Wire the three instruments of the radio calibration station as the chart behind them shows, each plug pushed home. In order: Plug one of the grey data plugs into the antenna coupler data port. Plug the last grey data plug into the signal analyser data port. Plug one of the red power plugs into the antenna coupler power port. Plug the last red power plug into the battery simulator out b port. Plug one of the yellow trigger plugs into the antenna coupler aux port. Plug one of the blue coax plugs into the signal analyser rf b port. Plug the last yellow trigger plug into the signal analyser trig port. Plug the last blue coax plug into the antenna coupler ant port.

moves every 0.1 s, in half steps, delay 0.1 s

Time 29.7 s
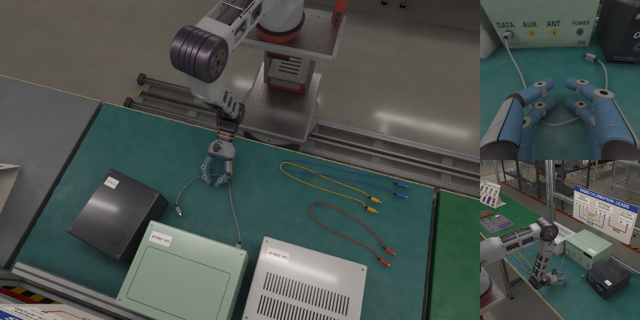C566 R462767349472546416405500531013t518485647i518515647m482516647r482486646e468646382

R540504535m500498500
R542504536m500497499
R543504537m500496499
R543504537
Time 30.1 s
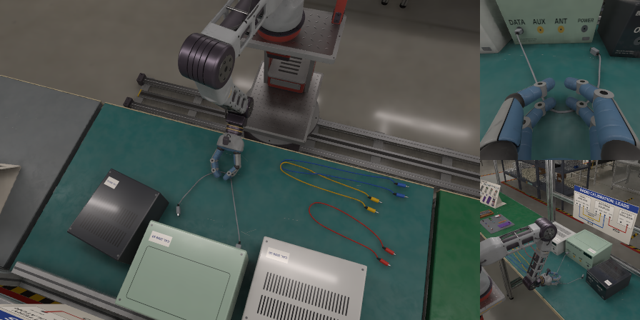C566 R470767356472546416405499531014t518485647i518515647m482517647r482485647e472649379

R542502536m500497499r500501499
R534494534r500503499
R526484527503498499500
R508472509m500501500r500502499
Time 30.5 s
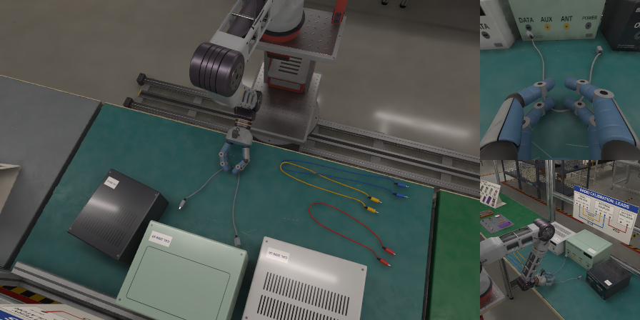C566 R478766362472546416405500532014t518485647i518515647m482513646r482485647e478653376

R497466498r500501500
R492468493r500499500
R494474494r500499500
R496486495
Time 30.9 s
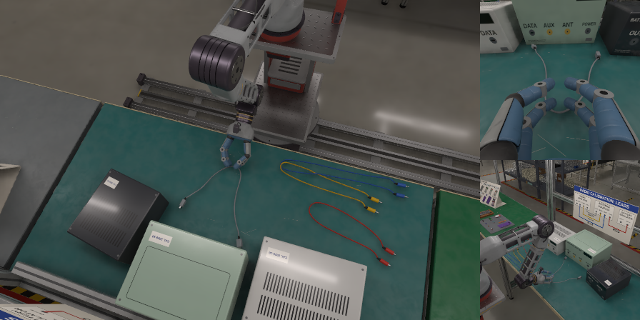C566 R478760362472547416405500531014t518485647i518515647m482514646r482486646e478647377

hold
R500500500
hold
hold
hold
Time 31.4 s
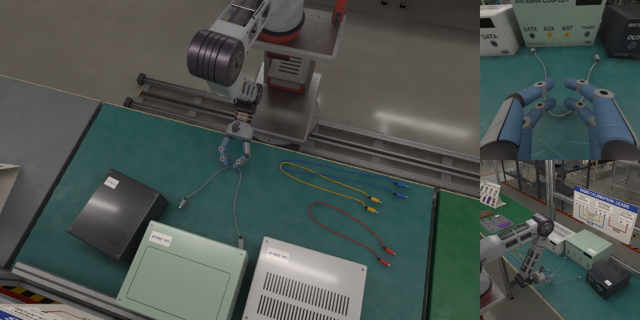C566 R478758362472547416405500531014t518485647i518515647m482514646r482486646e478644377

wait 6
R502496480500498500500t500496500i500504500m500504500r500496500
R505490456502494501500t500494500i500506500m500507500r500493500
R508484431503488502500
R509480417502484504500
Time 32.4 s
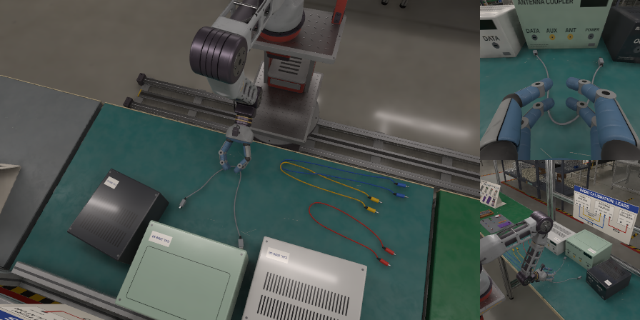C566 R478757356475547415404499528022t518481647i518519647m482518646r482481646e480642377

R510480407504482505500
R512482403505480503500i500501500
R515486400505478503500
R512490400506476506500
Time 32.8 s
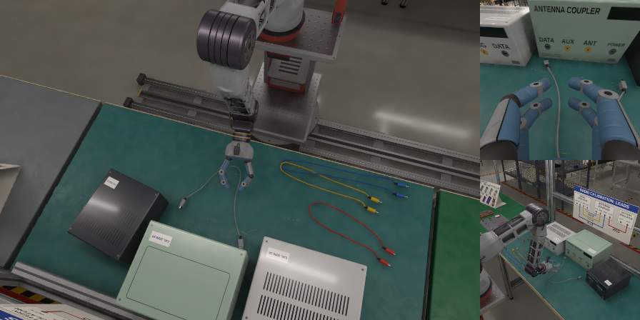C566 R481754337485549414401496515026t518479647i518521647m482521646r482479646e485631377

R512496400506478506500
R511500405505478503500
R510510411503482502500
R509514422503486502500
